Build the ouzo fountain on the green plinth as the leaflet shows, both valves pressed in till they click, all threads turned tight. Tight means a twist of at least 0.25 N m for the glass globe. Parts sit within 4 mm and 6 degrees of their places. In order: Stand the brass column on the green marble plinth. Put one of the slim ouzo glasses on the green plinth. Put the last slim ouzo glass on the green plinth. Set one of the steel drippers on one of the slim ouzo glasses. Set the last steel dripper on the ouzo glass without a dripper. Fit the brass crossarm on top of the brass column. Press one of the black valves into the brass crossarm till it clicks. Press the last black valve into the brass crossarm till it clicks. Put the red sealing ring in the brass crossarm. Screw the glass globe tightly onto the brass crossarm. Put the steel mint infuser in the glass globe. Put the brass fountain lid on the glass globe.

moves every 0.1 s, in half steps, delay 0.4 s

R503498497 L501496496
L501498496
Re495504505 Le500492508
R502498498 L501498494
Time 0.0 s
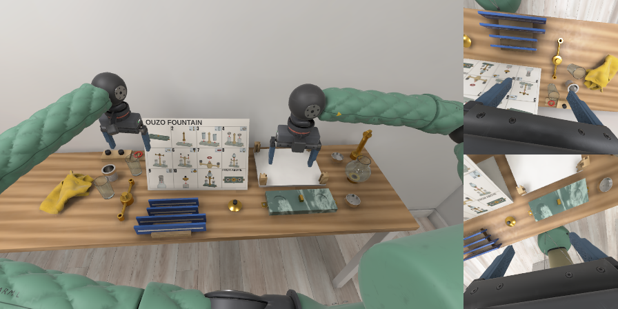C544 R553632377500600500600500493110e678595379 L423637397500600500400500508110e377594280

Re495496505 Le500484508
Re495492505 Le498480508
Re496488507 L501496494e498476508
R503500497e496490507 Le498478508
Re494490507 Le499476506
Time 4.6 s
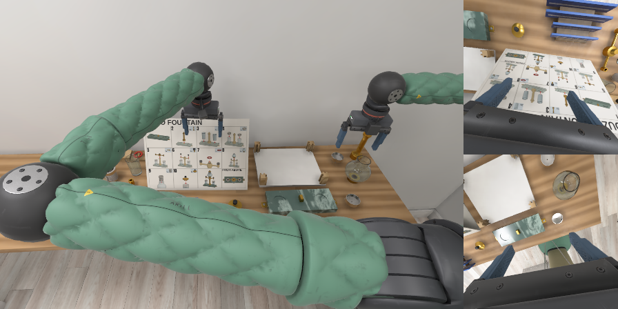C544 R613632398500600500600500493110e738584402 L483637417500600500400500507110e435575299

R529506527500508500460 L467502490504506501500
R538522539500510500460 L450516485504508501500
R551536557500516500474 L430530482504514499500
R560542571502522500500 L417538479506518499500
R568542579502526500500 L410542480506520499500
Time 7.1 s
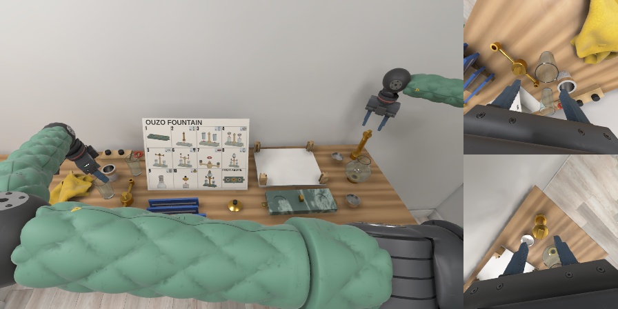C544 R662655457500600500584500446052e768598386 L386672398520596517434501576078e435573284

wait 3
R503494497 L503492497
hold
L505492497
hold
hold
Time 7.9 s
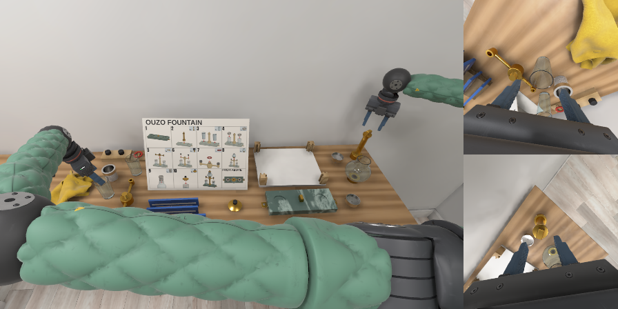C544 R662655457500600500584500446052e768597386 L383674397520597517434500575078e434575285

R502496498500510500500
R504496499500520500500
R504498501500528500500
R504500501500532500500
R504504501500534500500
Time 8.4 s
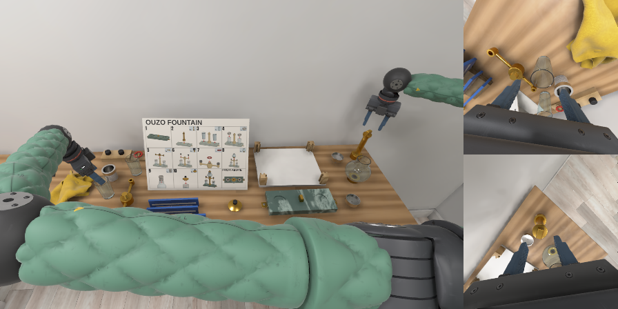C544 R662654457500600500584500446052e768597386 L384673397520597517434500575078e434575285

R506506501500532500500
R504508501502532502500
R504508501502532502500
R504510501500528500500
R504514501500524500500
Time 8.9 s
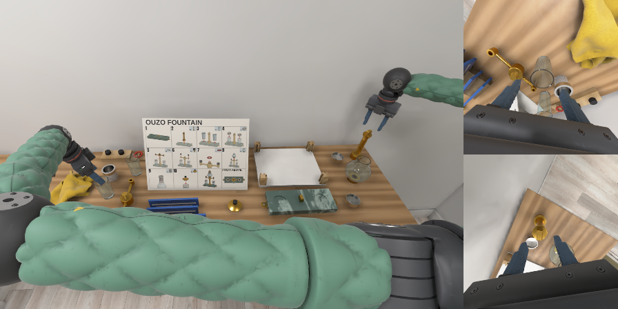C544 R662655458500600500568500427052e768598386 L384673397520597517434500575078e434575285

R502528498500516500500
R502540498500506500460
R500532498500500500460
R500514498500498500460e488506508
Re488500508
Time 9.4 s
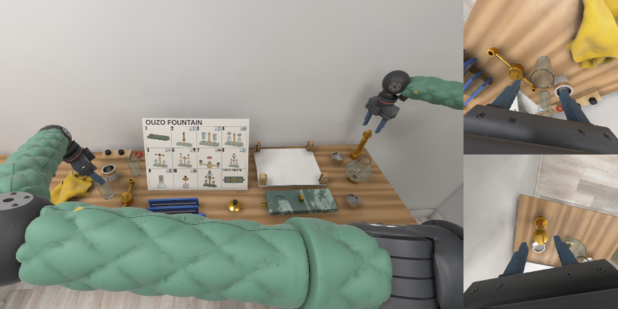C544 R663658459500600500547500412052e768600386 L384673397520597517434500575078e434575285

R503498497500500500469 L501496496
hold
hold
R502498498500500500500
hold
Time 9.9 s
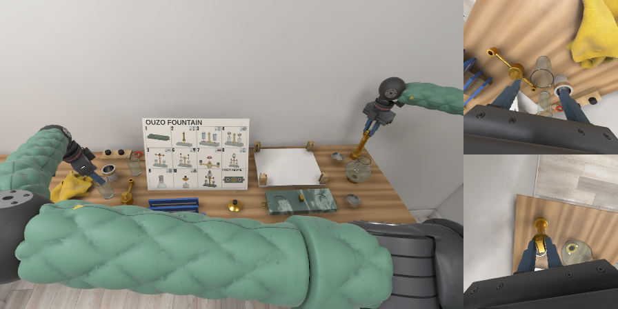C544 R663664459500600500545500411014e767602386 L384673397520597517434500575078e434574285

hold
R503486497
R501472496
R491448494500496500500
R476434488500488500500
R452426479502482500500
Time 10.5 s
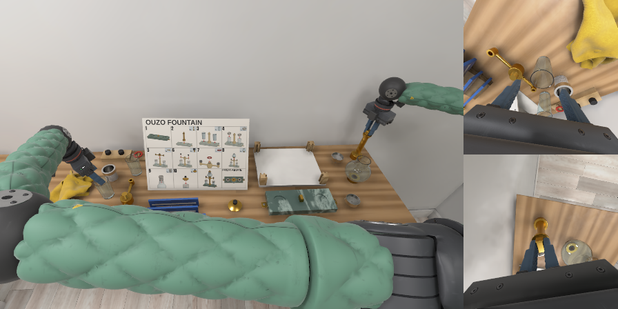C544 R663664459500600500545500411014e767602386 L383673397520597517434500575078e434574285

R429428467502476500500
R417440459500472500500
R415450452500470500500
R412456445500468502500
R411460439500466502500
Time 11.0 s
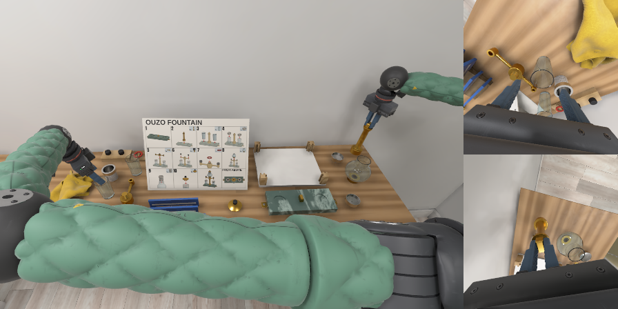C544 R656651456500600500553500415014e765597388 L383673397520597517434500575078e434574285

R414466435500464500500e433484534
R416470429502462500500e433482532
R418474426502462500500
R419478422500462500500
R424486421500462500500
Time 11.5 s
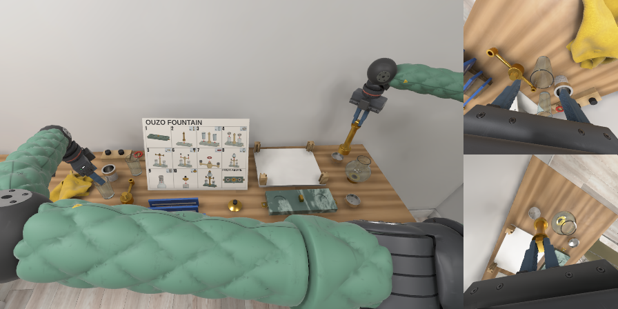C544 R633640442500600500575500434014e753592395 L383673397520597517434500575078e434574285

R426492420500462502500
R425496417500464502500
R425502417500466500500
R425510417500466500500
R426520420500468500500
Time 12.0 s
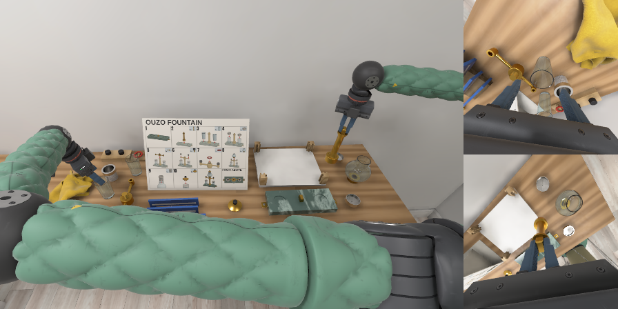C544 R611636423500600500593500463014e738588402 L383673397520597517434500575078e434574285

R430528422500470500500
R434532428500474500500
R445536436500480500500
R456536449500486500500
R473532467500492502500
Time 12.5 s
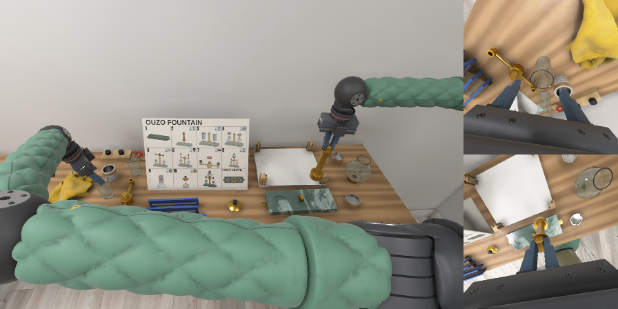C544 R591640403500600500600500493014e720590408 L383673397520597517434500575078e434574285

R488522483
R497510493500500500500
R501500496
hold
hold
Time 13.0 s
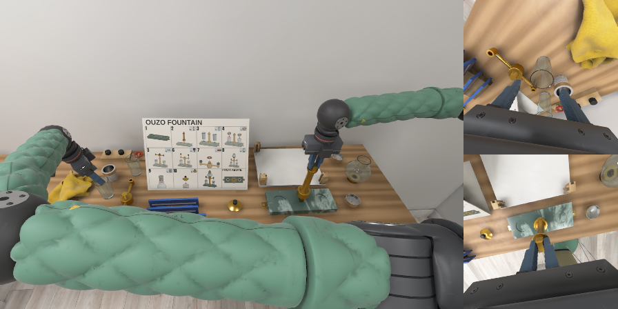C544 R579650390499600500600501507014e705596410 L383673397520597517434500575078e434573285

R503496497
R505500497
R505508497
R503516497e490508500
R503520497 Le496524518
R502520498e487510501
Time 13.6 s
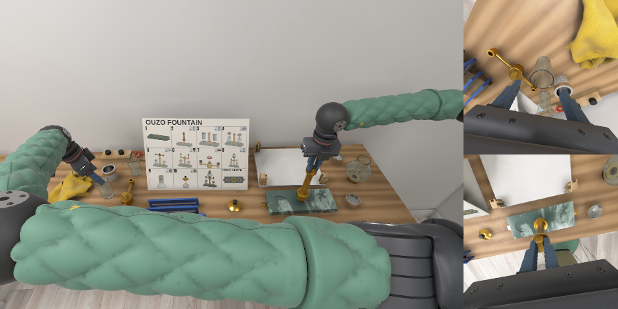C544 R579652389500600500600500507014e704598411 L383673397520597517434500575078e434573285

R503518497e489516502 Le496534516
R500502500e492506500
Re489506502
R503500497
R503498497
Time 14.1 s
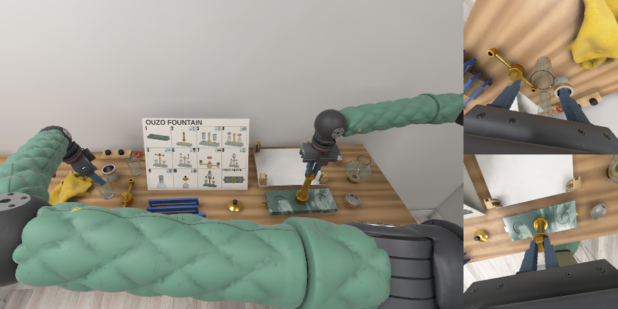C544 R579658389500600500600500507014e704600410 L384674397520597517434500576078e434574285

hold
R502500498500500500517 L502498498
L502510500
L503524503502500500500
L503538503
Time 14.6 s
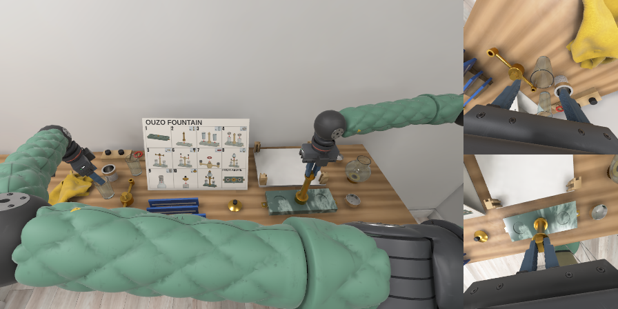C544 R579658389500600500600500507014e704600410 L383673397520597517434500575078e434574284

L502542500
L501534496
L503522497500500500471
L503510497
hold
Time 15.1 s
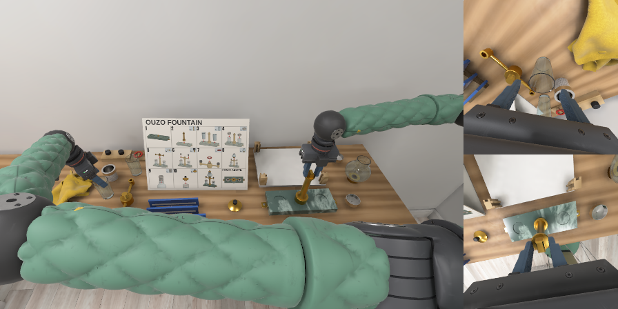C544 R579658390500600500600500507031e704601410 L384680398520596517434500575078e434576286

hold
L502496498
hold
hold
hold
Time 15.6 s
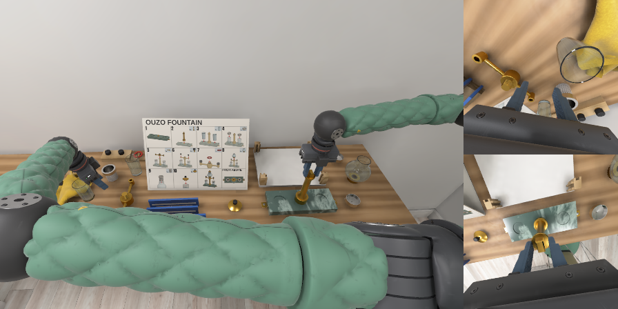C544 R579658390500600500600500507031e704601410 L384685397520596517434500576049e434579288

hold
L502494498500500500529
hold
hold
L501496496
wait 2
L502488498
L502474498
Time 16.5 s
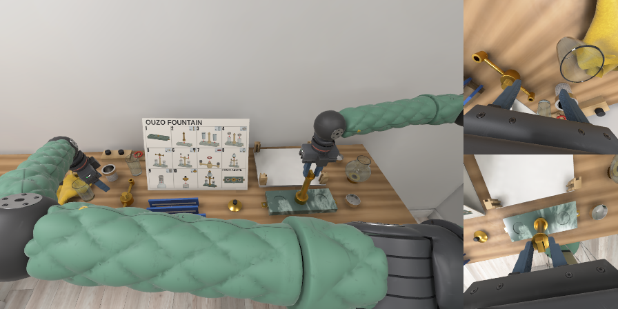C544 R579658390500600500600500507031e704601410 L384685398520596517434500575078e434579288

L502456498
L502446498
L502448498
L501460496
L501476496
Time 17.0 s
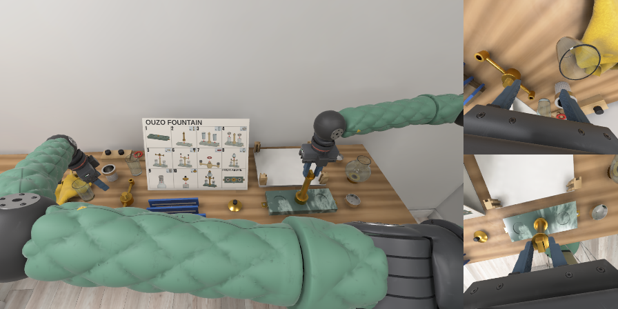C544 R579658390500600500600500507031e704601410 L383682397520596517434500575078e434578287

L502488498
hold
hold
hold
R503484497 L499482496
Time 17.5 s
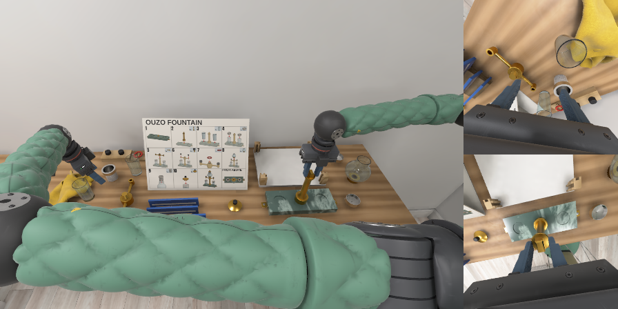C544 R579658390500600500600500507031e704601410 L383673397520596517434500575078e434575285

R503470497500500500540 L495472495
R507456495500500500540 L484468490
R518450492500498500539 L472472487
R540456489500494500500 L454480487
R560468487500490500500 L443494487500500502500
R584490492500484500500 L441510489
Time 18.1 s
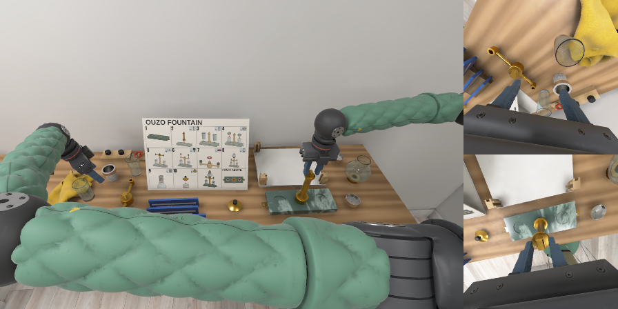C544 R579656389500600500600500507039e704599411 L383670397520596517434500575078e434574284

R597510499500480500500 L446520492
R601530509498478500500 L463524494
R597544514498476500500 L481522496
R591558517500474498500 L493510496
R583566515500474498500e568532472
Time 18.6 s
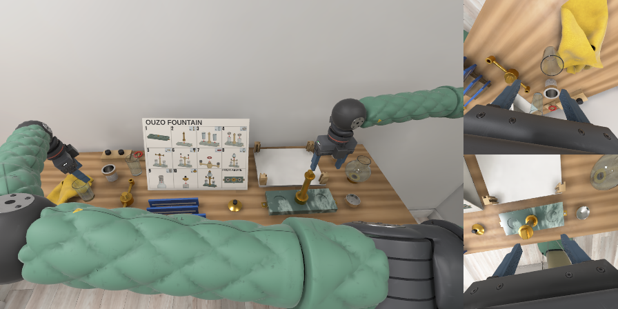C544 R591647388500600500599500514078e716595409 L371668395520597517435500576078e434578287

R573576511500474500500e562536471 L501496496
R569584505500474500500
R560588497500476500500
R555588494500480500500
R545578494500484500500
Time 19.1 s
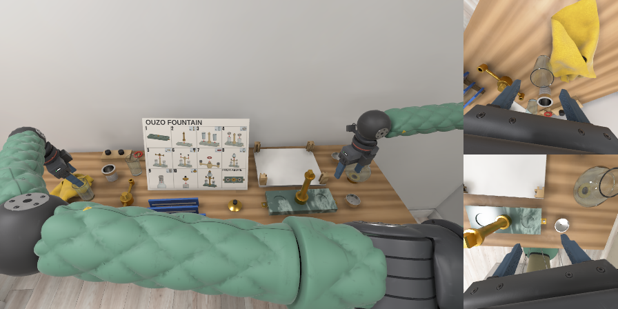C544 R615660391500600500594500535078e741602401 L365673394520597517434500575078e433583291

R537566492502488500500
R524548493
R516534493500498500500
R507514497
R502502498
